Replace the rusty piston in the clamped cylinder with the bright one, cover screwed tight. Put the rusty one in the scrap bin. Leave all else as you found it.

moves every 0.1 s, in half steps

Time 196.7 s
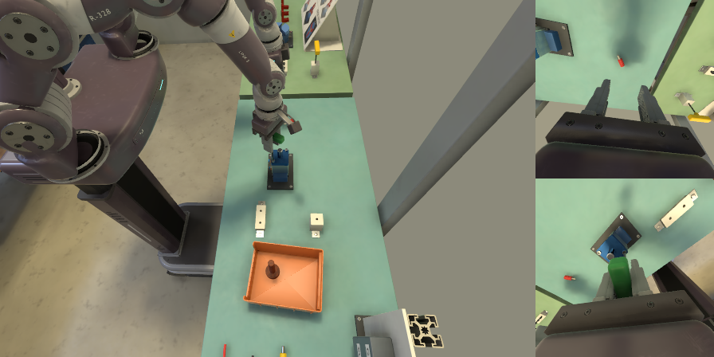C558 R492648370500600500450500414023e455533353 L502641434520598502504497600050e457524429

R498498498500390500500
R498500498500398500500
R498504498500436500500
R498508498502476500500
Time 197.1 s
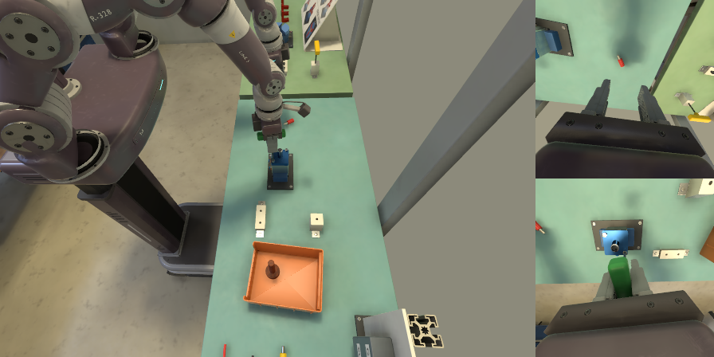C558 R492648370500600499515499401023e456533353 L502641434520598502504497600050e457524429

R498506498
hold
hold
R496502498500546500500
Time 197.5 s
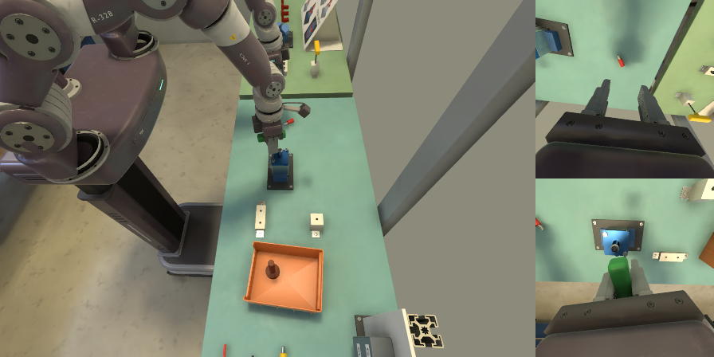C558 R492649370500600500517500402023e456534353 L502641434520598502504497600050e457524429

R496502498500592500500
R498502498500610500500
R498502498500612502500
R498502498500612502500
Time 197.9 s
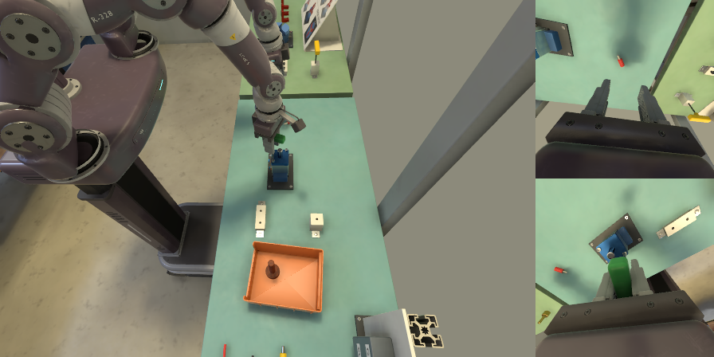C558 R492649370500600500447500415023e456534353 L502641434520598502504497600050e457524429

R496502498500612500500
R496502498500612500500
R496502498500612500500
R496502498500612502500
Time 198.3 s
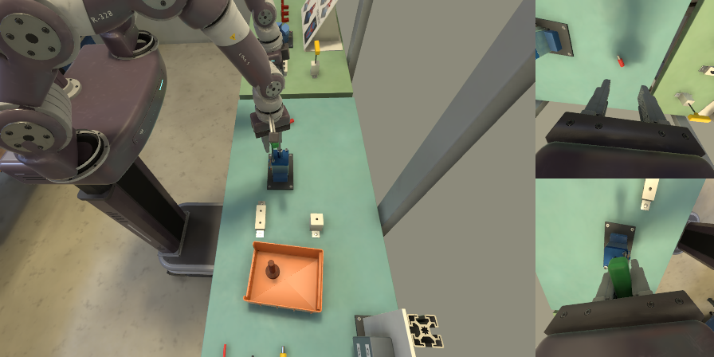C558 R492649370501600500404501471023e456534353 L502641434520598502504497600050e457524429

R496502498500612502500
R496502498500612502500
R496502498500612502500
R496500498502612500500
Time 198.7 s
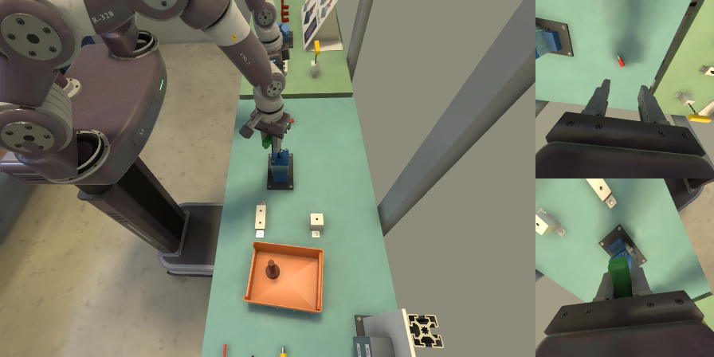C558 R492649370500600499419501559023e456534353 L502641434520598502504497600050e457524429

R496500498502612500500
R496500498500612502500
R496500498500612502500
R496500498502610502500
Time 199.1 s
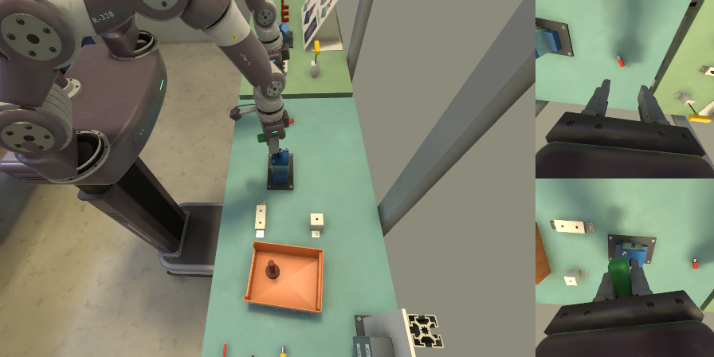C558 R492649370501600499489501599023e456534353 L502641434520598502504497600050e457524429

R496500498502610500500
R494500501500612500500
R496500500500612502500
R496500498502610502500
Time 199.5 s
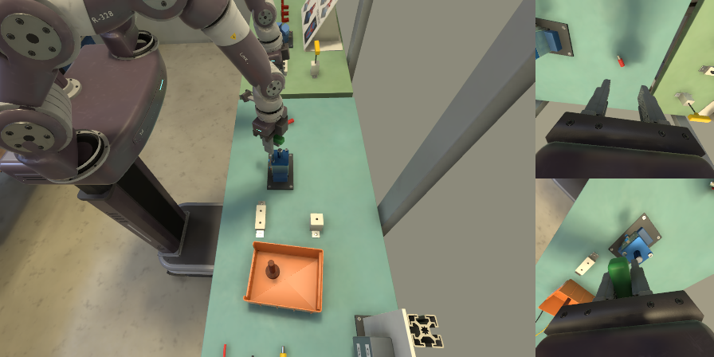C558 R492649370501600499565500576023e456534353 L502641434520598502504497600050e457524429

R496502498502610500500
R494500501502610500500
R496500500502610500500
R496500500502612502500
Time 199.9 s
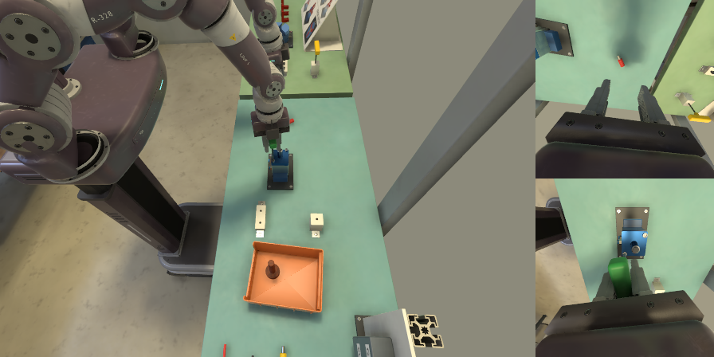C558 R492649370501600500600499504023e456534353 L502641434520598502504497600050e457524429

R496500500502604502500
R496494500500564500500
R496490500500516500500
R496488500500458502500
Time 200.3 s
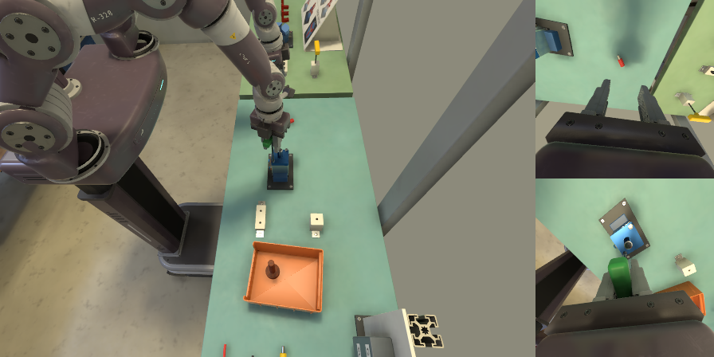C558 R492649370501600499590499457023e455534353 L502641434520598502504497600050e457524429

R498494498502414502500
R500498498502394500500
R500498498500390500500
R498498498500390500500
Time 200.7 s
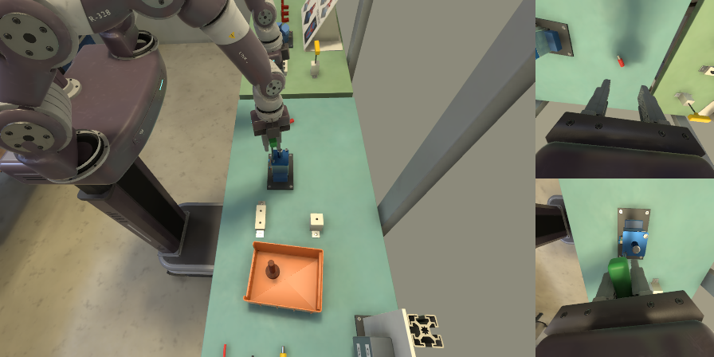C558 R492648370500600500596500528023e455533353 L502641434520598502504497600050e457524429

R498498500500390500500
R498498500500390500500
R498498498500390500500
R498498498500390502500
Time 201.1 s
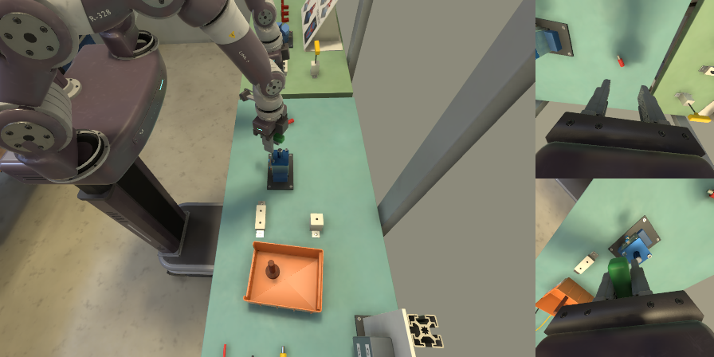C558 R492648370500600500545500589023e455533353 L502641434520598502504497600050e457524429

R498498498500390502500
R498498498500392500500
R498498498500390500500
R498498500500390500500
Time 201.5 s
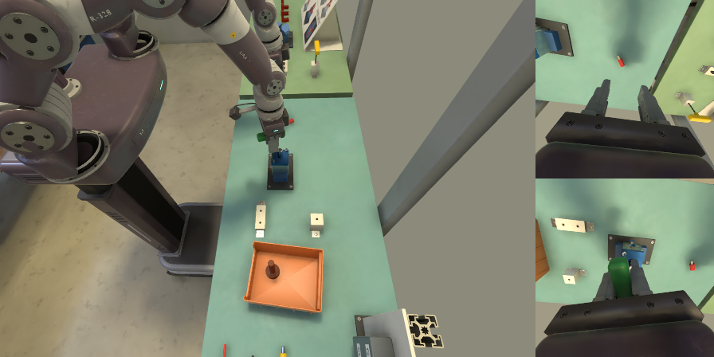C558 R492648370500600500475500597023e455533353 L502641434520598502504497600050e457524429

R498498500500390500500
R498498498500390500500
R498498498500390500500
R498498498502390500500
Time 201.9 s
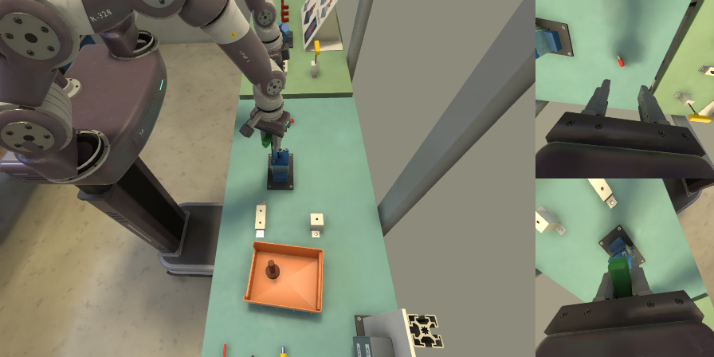C558 R492648370500600499408500539023e455533353 L502641434520598502504497600050e457524429

R496498498500390500500
R496498498500390500500
R498498498500390500500
R498498498500390500500
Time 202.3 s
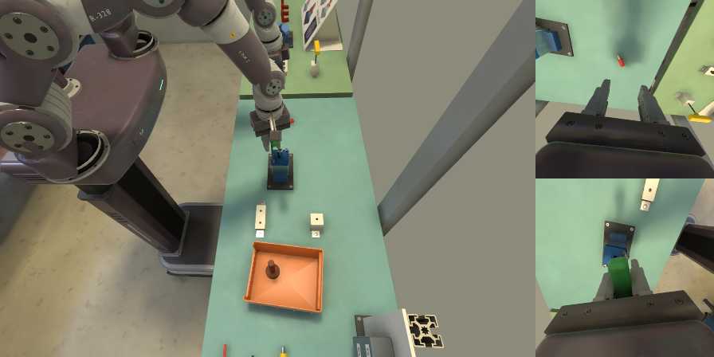C558 R492648370500600500409500459023e455533353 L502641434520598502504497600050e457524429

R498498498500390500500
R498498498500390500500
R498498498500390500500
R498498498500390500500
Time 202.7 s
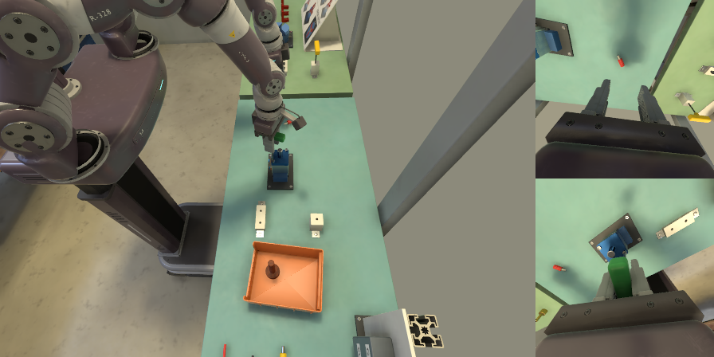C558 R492648370500600499468500405023e455533353 L502641434520598502504497600050e457524429

R498500498502398500500
R498504498502436500500
R498508496500476500500
R498508498
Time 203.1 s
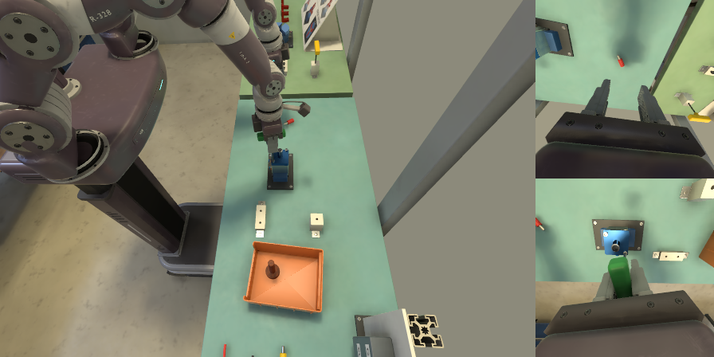C558 R492648370500600500517500402023e456534353 L502641434520598502504497600050e457524429

hold
hold
hold
R498502496
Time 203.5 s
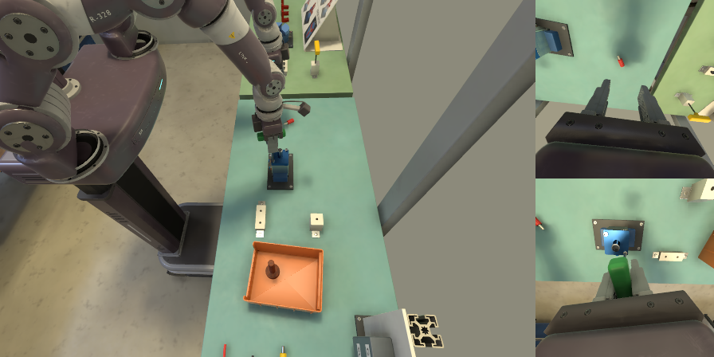C558 R492648370500600500518500402023e456534353 L502641434520598502504497600050e457524429

R498496496
hold
hold
R496502498
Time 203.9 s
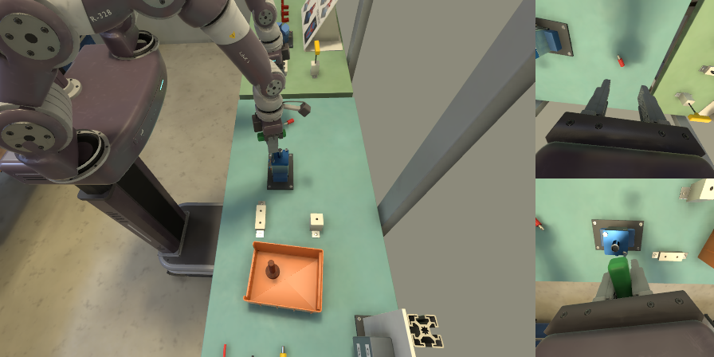C558 R492648370500600500517500401023e455533353 L502641434520598502504497600050e457524429

R496508498
R498508498
hold
hold
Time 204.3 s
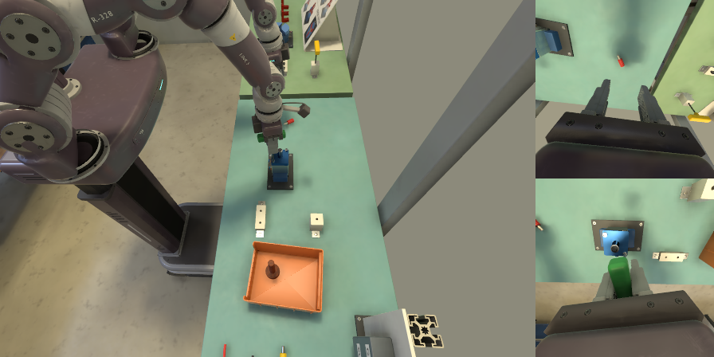C558 R492649370501600500517500401023e456534353 L502641434520598502504497600050e457524429

R498500498500542502500
R498500498500586500500
R498502498500602500500
R496502498500604500500
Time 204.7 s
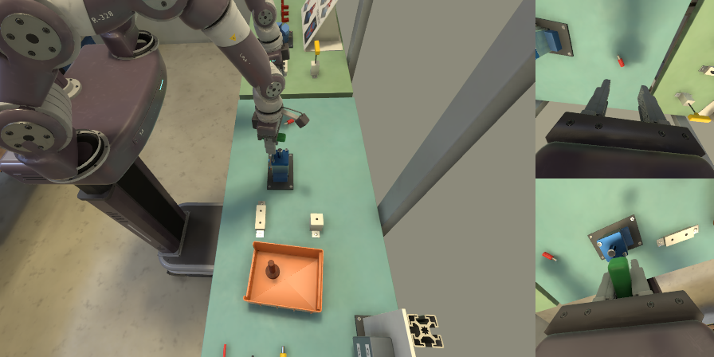C558 R492649370500600500468500405023e456534353 L502641434520598502504497600050e457524429

R496500498500604500500
R498500498500604500500
R498500498500604502500
R498500498500604502500
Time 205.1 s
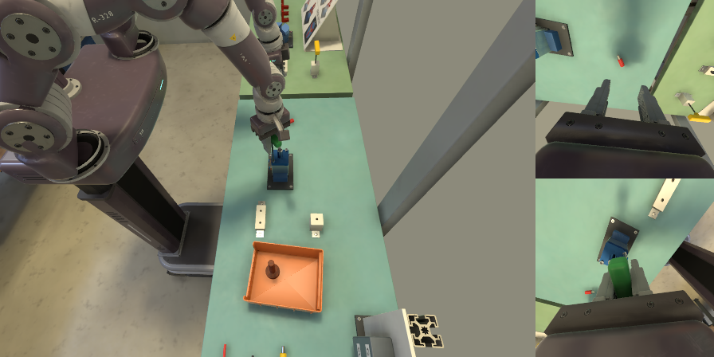C558 R492649370500600500411500454023e456534353 L502641434520598502504497600050e457524429

R496500498500604500500
R496500498500604500500
R496500498500604502500
R496502498500604502500
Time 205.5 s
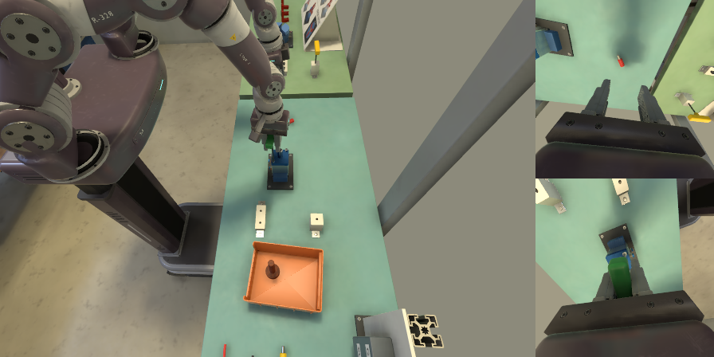C558 R492649370501600500405501530023e456534353 L502641434520598502504497600050e457524429

R496502498500604502500
R496502498500604500500
R496502498502604500500
R496502498502604502500
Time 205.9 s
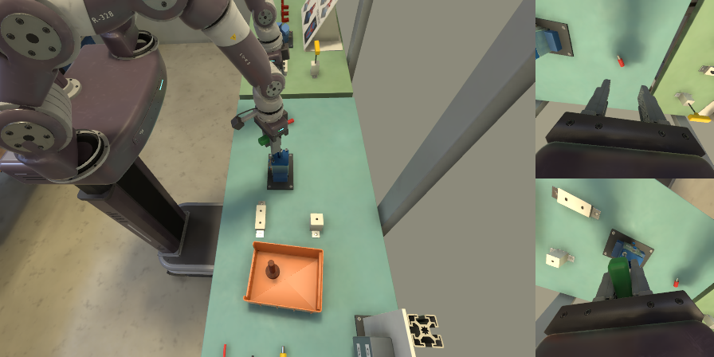C558 R492649370501600500453501588023e456534353 L502641434520598502504497600050e457524429

R496502498502604502500
R496502498500604502500
R496502498500602502500
R496502498500602500500
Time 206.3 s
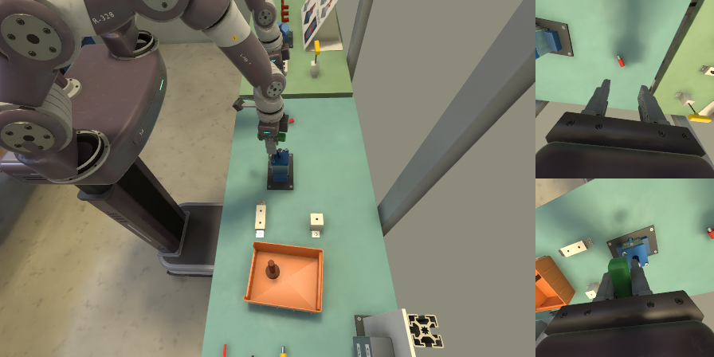C558 R492649370500600499528500596023e456534353 L502641434520598502504497600050e457524429

R496502498502604500500
R496502498502604500500
R496502498502604502500
R496502498500602502500
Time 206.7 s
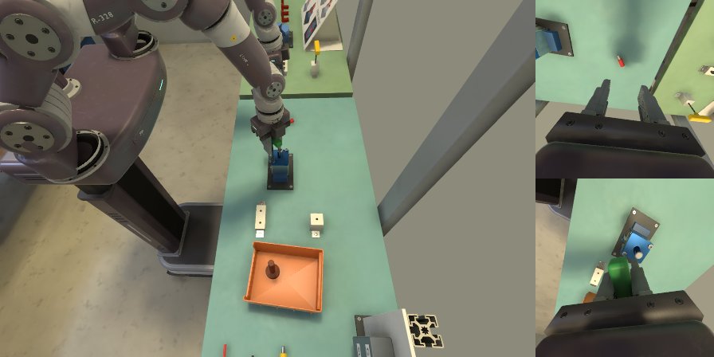C558 R492649370500600500587500549023e456534353 L502641434520598502504497600050e457524429

R496502498500588500500
R496502498500574500500
R496502498500568500500
R496502498500564500500
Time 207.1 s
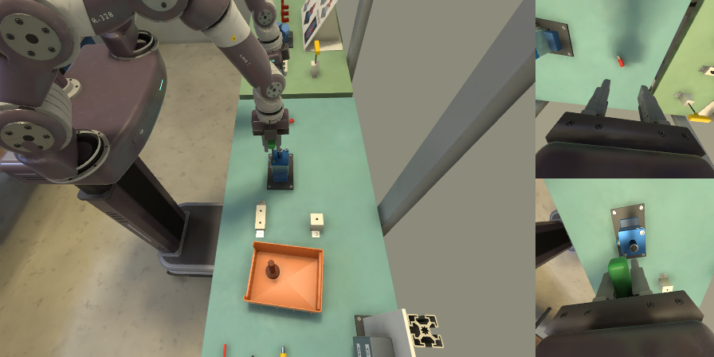C558 R492649370500600500600500493023e456534353 L502641434520598502504497600050e457524429

R496502498500552500500
R496502498500540502500
R496502498500532502500
R496502498500530500500
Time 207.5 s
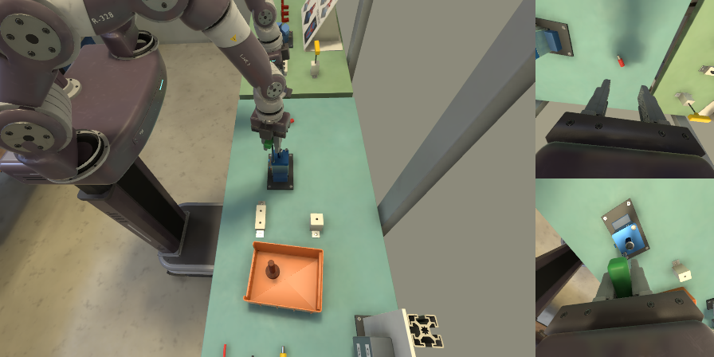C558 R492649370500600500594500465024e456534353 L502641434520598502504497600050e457524429

R496502498500520500500
R498502498500510500500
hold
hold
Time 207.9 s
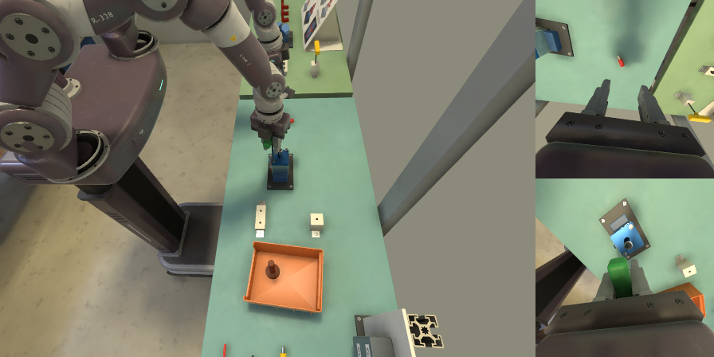C558 R492649370500600500591500458024e456534353 L502641434520598502504497600050e457524429

R498502498500492500500
R498500498500482500500
R496492498500486500500
R498482498500490500500
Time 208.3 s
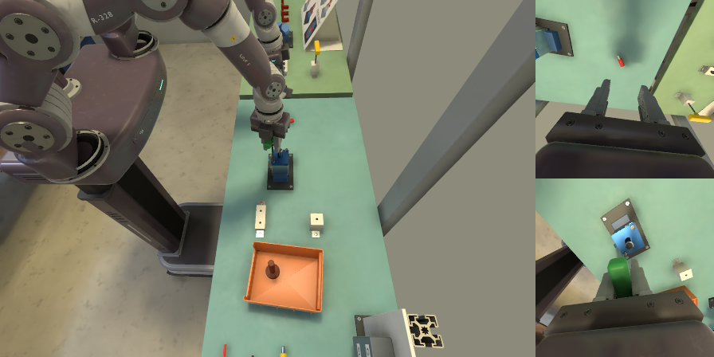C558 R492649370500600500594499465024e456534353 L502641434520598502504497600050e457524429

R498470498500482502500
R500464500500470502500
R509454509500462500500
R520450520500462500500
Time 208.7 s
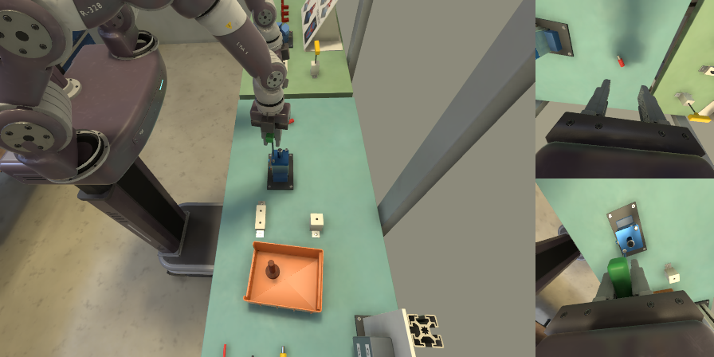C558 R493642370500600500599500484024e454529352 L502641434520598502504497600050e457524429

R538464534500462500500
R548486543500462500500
R540504536500462500500
R524508522502458500500
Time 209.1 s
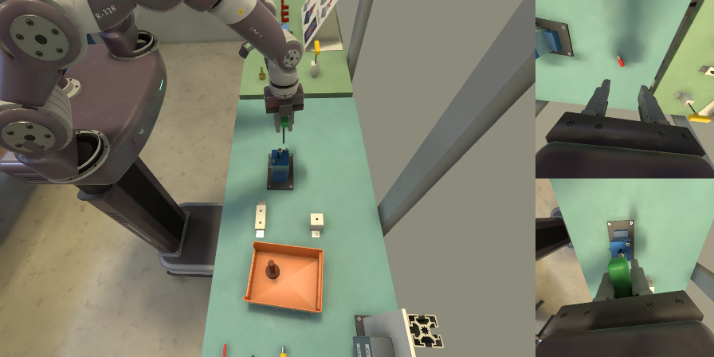C558 R502638379499600499599501512024e456533356 L502641434520598502504497600050e457524429

R509506509502434500500
R500502500502410500500
R498500498502398498500
R498502498500398500500
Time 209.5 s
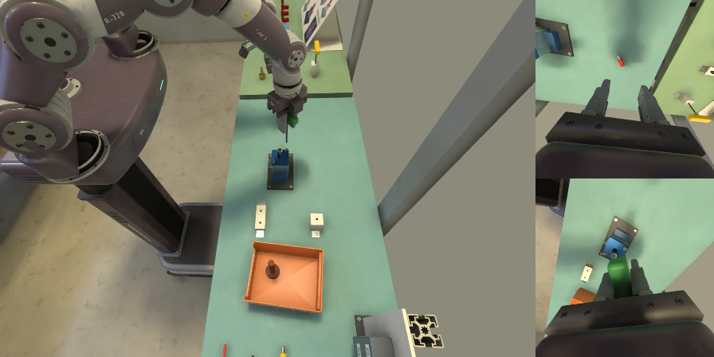C558 R503639380500600500574500567024e457535356 L502641434520598502504497600050e457524429

R498502498500396500500
R498502498500396500500
R498502498500396500500
R498502498500396500500
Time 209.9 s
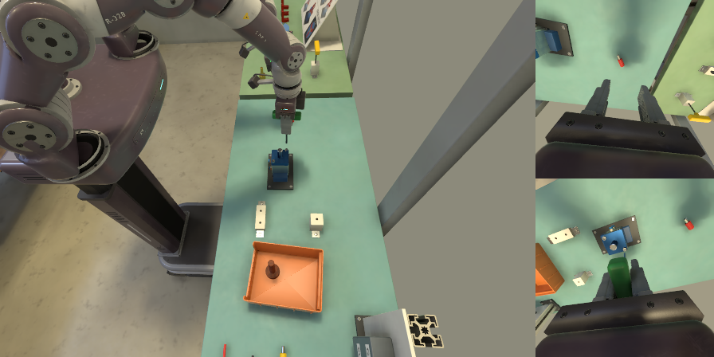C558 R503640380500600500506500600024e457535357 L502641434520598502504497600050e457524429

R498502498500396500500
R496502498500396500500
R496502498500396500500
R498502498500396500500
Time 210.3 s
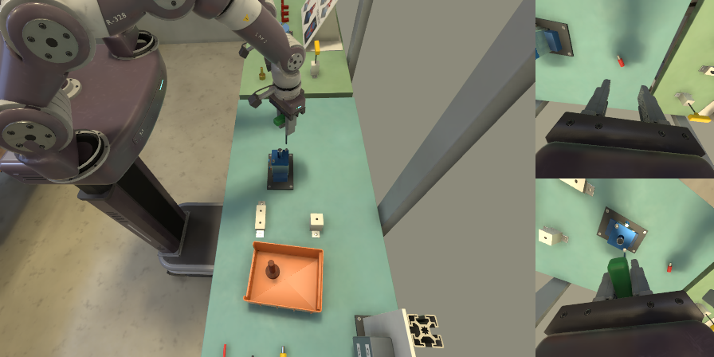C558 R503641380500600500435500576024e457536357 L502641434520598502504497600050e457524429

R498502498500396500500
R498502498500396500500
R496502498500396500500
R498502498500396500500
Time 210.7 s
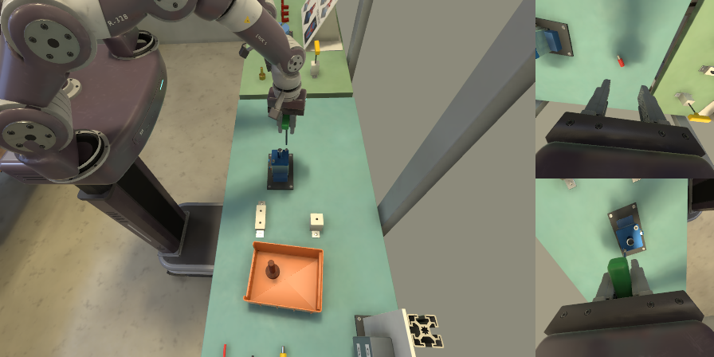C558 R503642380500600500400500508024e458536357 L502641434520598502504497600050e457524429

R498502498500396500500
R498500498500396500500
R498500498500396500500
R498502498500402500500
